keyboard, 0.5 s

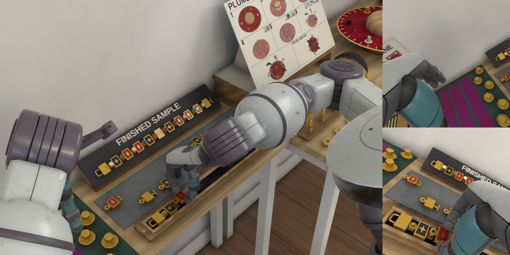R -65 864 773, -9 99 -7, -67 -1 74, 13, tips 22 34 153, 23 79 155, 9 55 79. L -280 610 531, 0 100 0, 73 0 -69, 119, tips 22 14 152, 30 -130 154, 6 -130 154. Base. Camera 1689, -3 64 76, 100 5 0

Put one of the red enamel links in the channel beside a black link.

R> a1 f10 s1 z2 thumb -1 -12 3 index -1 11 2
